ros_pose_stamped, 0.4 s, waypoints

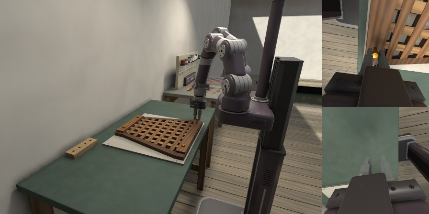R 310 -389 130, 0 0 -100, -100 1 0, 25. L 276 -87 82, 0 -1 -100, 100 -1 0, 17. Base. Camera 45 1094 566, 36 -87 -33, -92 -39 1
right_pose: {position: {x: 0.3100, y: -0.3889, z: 0.1301}, orientation: {x: -0.705, y: 0.710, z: 0.001, w: 0.000}}
right_gripper: {position: 0.0246}
left_pose: {position: {x: 0.2756, y: -0.0867, z: 0.0825}, orientation: {x: 0.711, y: 0.703, z: -0.001, w: 0.003}}
left_gripper: {position: 0.0166}
base: {forward: 0.0000, left: 0.0000, turn_left: 0.000}

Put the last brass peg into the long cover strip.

right_pose: {position: {x: 0.3101, y: -0.3888, z: 0.1301}, orientation: {x: -0.705, y: 0.710, z: 0.001, w: 0.000}}
left_pose: {position: {x: 0.2746, y: -0.0861, z: 0.0682}, orientation: {x: 0.711, y: 0.703, z: -0.001, w: 0.003}}
left_gripper: {position: 0.0000}
base: {forward: 0.0001, left: 0.0002, turn_left: 0.000}
